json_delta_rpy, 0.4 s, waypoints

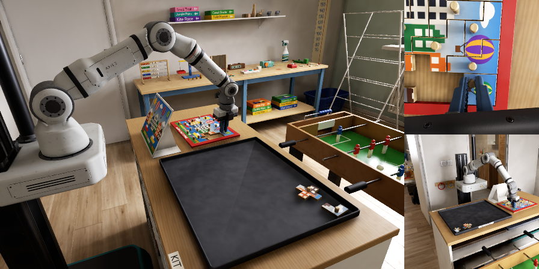R 707 154 34, -3 20 -98, 99 17 0, 10. Base. Camera 235 -861 536, 30 85 -42, 93 -36 -5

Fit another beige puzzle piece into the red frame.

{"arm": {"position": {"x": -0.1, "y": -0.3, "z": -1.0}, "rotation": {"roll": 0.2, "pitch": 0.4, "yaw": -0.2}, "grip": 0.23}}
